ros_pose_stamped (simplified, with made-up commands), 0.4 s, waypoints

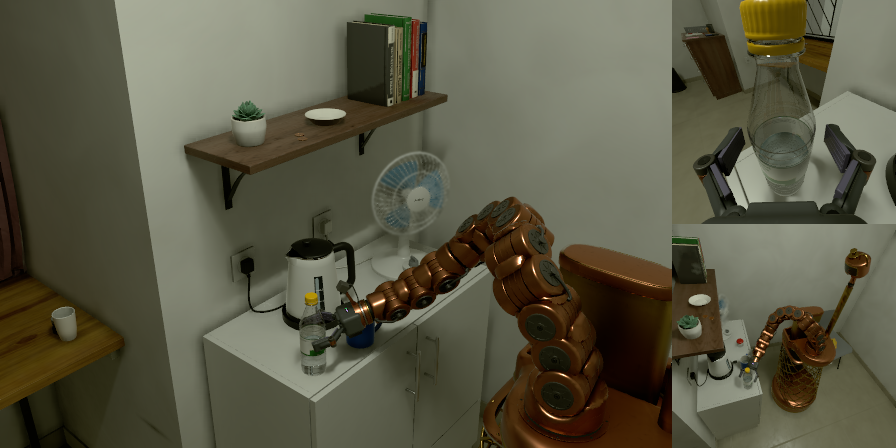R 188 -591 104, 79 -55 -28, -57 -82 0, 96. Camera 1157 373 1042, -68 -60 -42, -66 75 -2
pose: {position: {x: 0.1877, y: -0.5914, z: 0.1040}, orientation: {x: 0.763, y: -0.239, z: 0.573, w: 0.182}}
gripper: {position: 0.0955}

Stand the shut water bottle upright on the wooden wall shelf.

pose: {position: {x: 0.1873, y: -0.5915, z: 0.1020}, orientation: {x: 0.763, y: -0.239, z: 0.572, w: 0.182}}
gripper: {position: 0.0556}
